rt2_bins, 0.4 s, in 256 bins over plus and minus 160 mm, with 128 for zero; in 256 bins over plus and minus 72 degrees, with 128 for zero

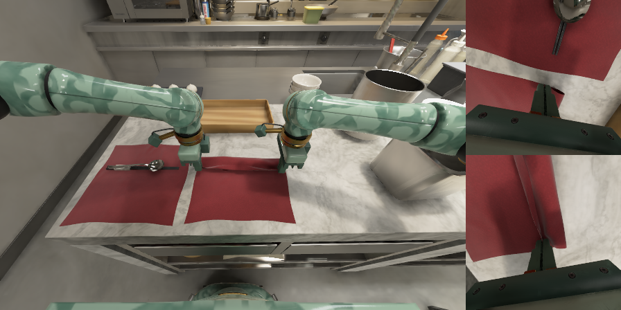R 448 -150 18, 1 1 -100, 100 -2 1, 2. L 456 108 18, 1 0 -100, 100 1 1, 2. Base. Head 0 49. Camera 154 0 417, 66 0 -75, 0 -100 0

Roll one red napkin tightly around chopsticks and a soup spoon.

0 128 128 128 128 128 128 216 128 128 128 128 128 128 216 128 128 128 128 128
